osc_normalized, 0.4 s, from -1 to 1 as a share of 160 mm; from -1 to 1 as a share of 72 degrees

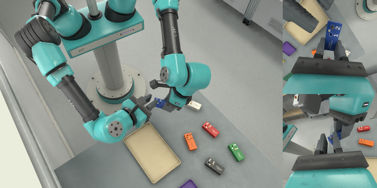R 738 -32 206, -28 92 -27, 96 27 -7, 18. L 760 34 161, -14 -36 -92, -74 65 -14, 29. Camera 1085 -209 921, -47 20 -86, 45 89 -5

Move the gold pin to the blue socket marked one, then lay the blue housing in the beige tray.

[0.018, 0.017, 0.007, -0.010, -0.010, 0.012, 0.61, 0.000, 0.000, 0.000, 0.000, 0.000, 0.000, 0.97]
